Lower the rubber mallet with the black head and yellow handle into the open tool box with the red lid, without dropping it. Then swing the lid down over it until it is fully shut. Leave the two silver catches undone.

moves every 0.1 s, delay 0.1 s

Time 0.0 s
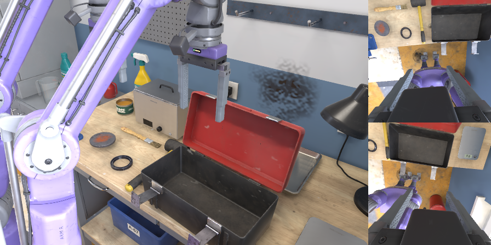C531 R509577385500600500578500437080e442574354 L453577435500600500578500437080e386576412

hold
L502507504
L506518511500500500492
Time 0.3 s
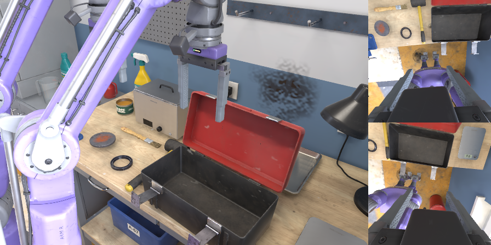C531 R509577385500600500578500437080e442574354 L453577435500600500578500437080e386576412

L509530519
L512538524500500500491
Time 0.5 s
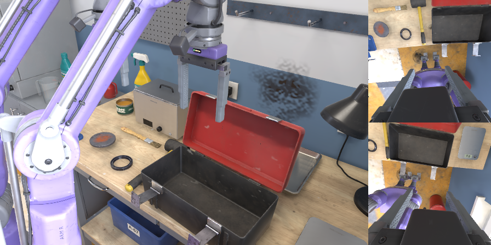C531 R509577385500600500578500437080e442574354 L454580437500600500578500437072e382575412

L513542526
L514544527500500500492
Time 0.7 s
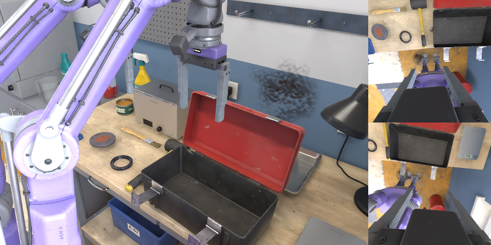C531 R509577385500600500578500437080e442574354 L458591444500600500578500437063e377574411

L514544527
L514543527501499500497
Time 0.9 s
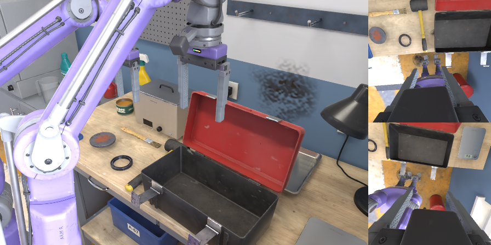C531 R509577385500600500578500437080e442574354 L461601450500600499578500437055e375574410

L514543527
L514544527
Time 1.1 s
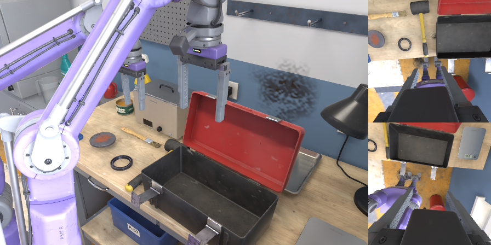C531 R509577385500600500578500437080e442574354 L464611456500600500578500438052e376574411

L514544527
L514543528
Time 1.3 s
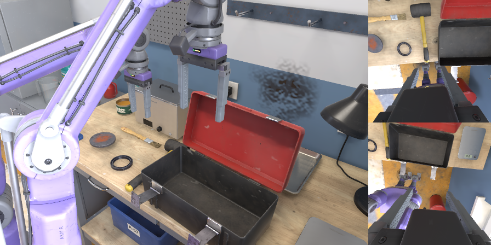C531 R509577385500600500578500437080e442574354 L467621462500600500578500438052e378575412

L514543527
L514544527
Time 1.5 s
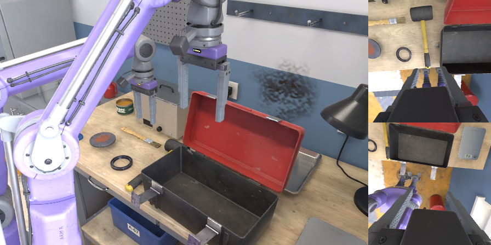C531 R509577385500600500578500437080e442574354 L470631468500600500578500438052e381575414

L514544527
L514543526
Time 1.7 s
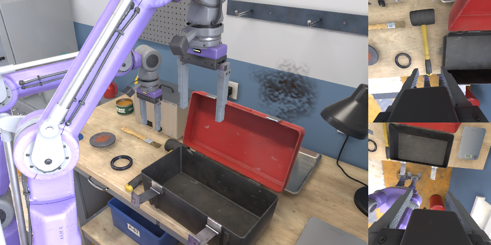C531 R509577385500600500578500437080e442574354 L474641474500600500578500438052e385577417

L514543526
L515544527
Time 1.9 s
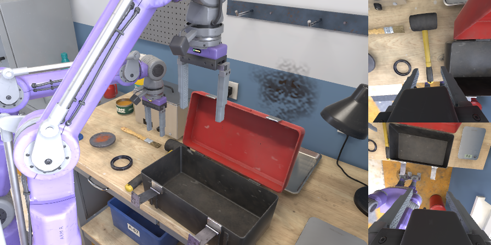C531 R509577385500600500578500437080e442574354 L477650479500600500578500438052e389579421

L515543526
L514542525
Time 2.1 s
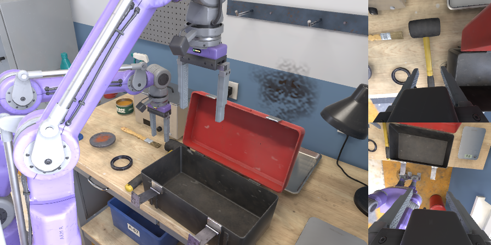C531 R509577385500600500578500437080e442574354 L480660485500600500578500438052e395582425

L512536521
L510527516
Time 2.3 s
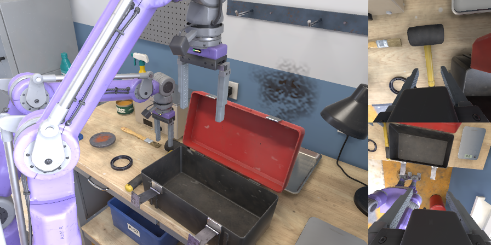C531 R509577385500600500578500437080e442574354 L483669490500600500578500438052e400586429

L506516509
L502506503
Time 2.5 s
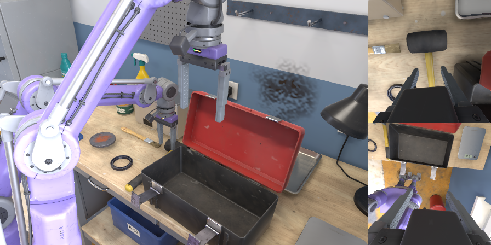C531 R509577385500600500578500437080e442574354 L485675494500600500578500438052e403589432

hold
hold
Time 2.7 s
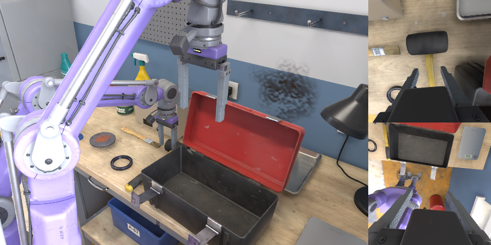C531 R509577385500600500578500437080e442574354 L486675494500600500578500438052e404590433

L500502500
L501512500
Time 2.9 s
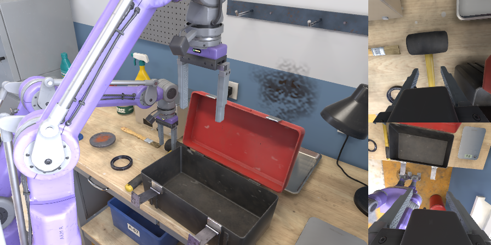C531 R509577385500600500578500437080e442574354 L486675494500600500578500438052e404590433

L501522500
L500527500
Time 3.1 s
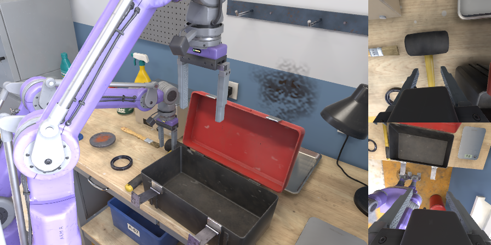C531 R509577385500600500578500437080e442574354 L486679494500600500578500438052e405590434

L500527500
L500522500
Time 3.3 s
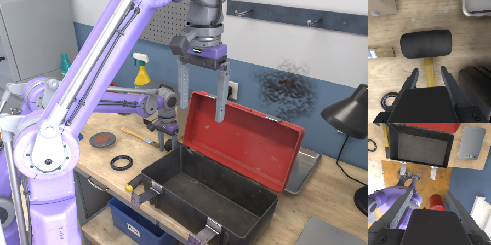C531 R509577385500600500578500437080e442574354 L486684494500600500578500438052e406591434

L500516500
L500508500
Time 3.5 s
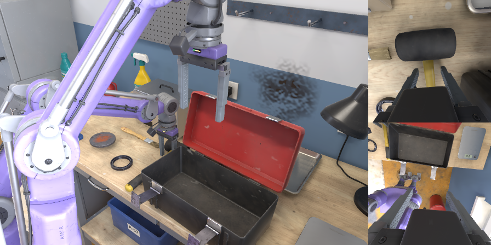C531 R509577385500600500578500437080e442574354 L486690494500600500578500438052e407593435

hold
L500500500
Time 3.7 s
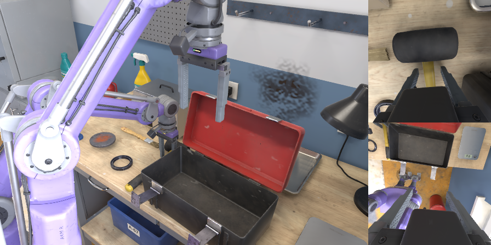C531 R509577385500600500578500437080e442574354 L486691494500600500578500438052e408593436

L500500500499500500460
L500500500499500500460
L500500500500500500460
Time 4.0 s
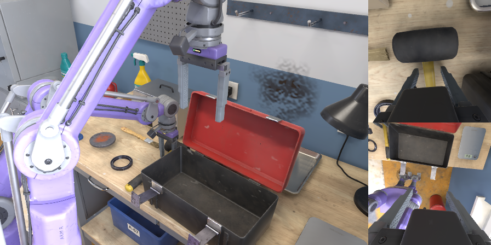C531 R509577385500600500578500437080e442574354 L486691494500600500578500438052e408593436

L500500500500500500460
L500500500500500500468
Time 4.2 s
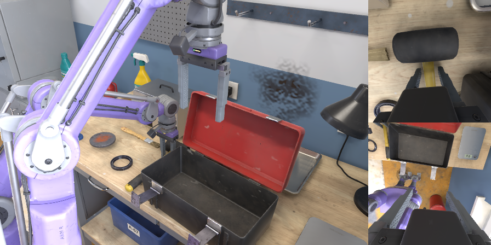C531 R509577385500600500578500437080e442574354 L486691494500600500578500438032e408594436

hold
L500493500
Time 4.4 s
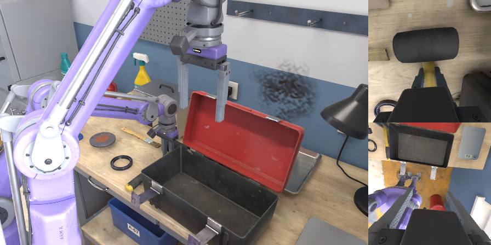C531 R509577385500600500578500437080e442574354 L486691494500600500578500438023e408594436

L500482500
L496469497500497500500
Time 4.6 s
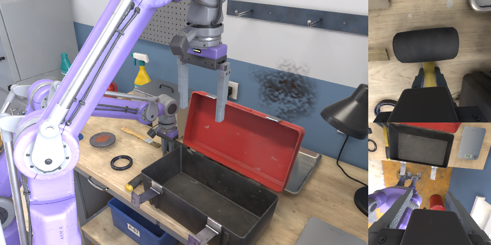C531 R509577385500600500578500437080e442574354 L486690494500600500578500438023e408593436

L490457492501494499500
L486451487501492499500
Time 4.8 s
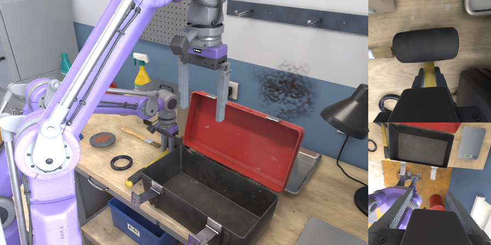C531 R509577385500600500578500437080e442574354 L485684494499600499579500439023e406591434

L484450484500489500500
L486453482500487500500
